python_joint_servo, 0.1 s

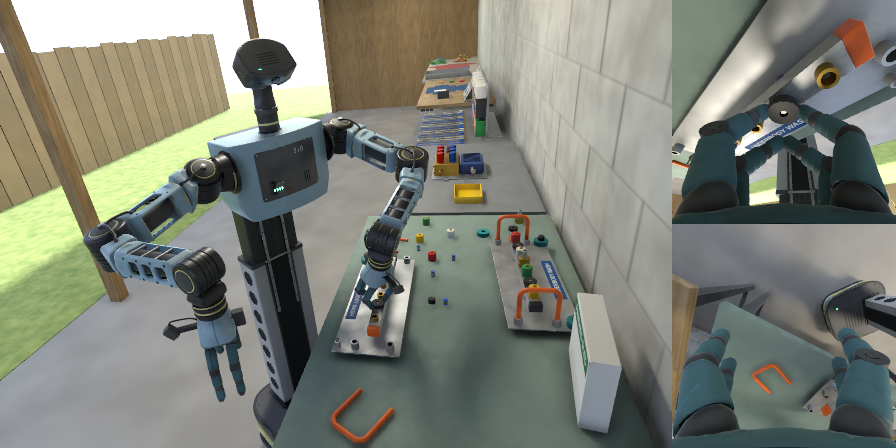R joints 52 73 -51 97 -99 93 44, 459 -417 1030, 0 1 -100, -91 42 0, 112, tips 18 -65 131, 19 65 131, -19 65 131, -19 -65 131. L joints 76 14 -98 79 -85 86 -32, 405 18 929, -31 4 -95, -12 -99 0, 24, tips 19 19 130, 19 -20 130, -19 -6 126, -19 5 126. Torso joints 795. Base. Camera 1120 -601 1607, -73 54 -43, 63 76 -12
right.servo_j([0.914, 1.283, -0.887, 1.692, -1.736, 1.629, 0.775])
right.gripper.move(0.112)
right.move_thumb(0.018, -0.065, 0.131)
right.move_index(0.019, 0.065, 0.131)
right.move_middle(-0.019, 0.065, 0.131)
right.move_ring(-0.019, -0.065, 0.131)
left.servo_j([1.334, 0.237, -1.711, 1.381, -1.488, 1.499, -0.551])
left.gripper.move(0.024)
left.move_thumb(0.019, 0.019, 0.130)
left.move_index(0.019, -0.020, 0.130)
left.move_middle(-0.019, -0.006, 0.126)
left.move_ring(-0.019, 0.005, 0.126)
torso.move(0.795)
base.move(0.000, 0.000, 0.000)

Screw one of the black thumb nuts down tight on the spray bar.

right.servo_j([0.914, 1.282, -0.887, 1.691, -1.735, 1.629, 0.775])
right.move_thumb(0.019, -0.064, 0.131)
right.move_index(0.019, 0.064, 0.131)
left.servo_j([1.374, 0.156, -1.775, 1.365, -1.569, 1.578, -1.089])
left.gripper.move(0.009)
left.move_thumb(0.019, 0.000, 0.122)
left.move_index(0.019, 0.008, 0.117)
left.move_middle(-0.019, 0.007, 0.119)
left.move_ring(-0.019, -0.007, 0.119)
